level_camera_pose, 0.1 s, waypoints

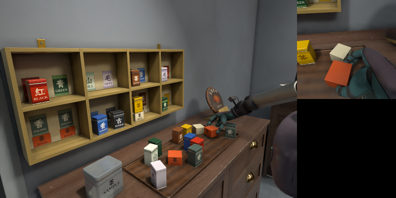R 345 395 915, -55 81 -20, -34 0 94, 53, tips 15 12 124, 24 80 126, 7 80 125, -10 40 61, -21 40 56. Base. Camera 1241, -1 22 97, 100 4 0
R586599479445581480466500594053t500500500i500500500m500500500r500500500l500500500 B500500500

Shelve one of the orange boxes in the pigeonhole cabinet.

R585581478445581480465500594038t500511499i500494500m500494499r500500497l500500499
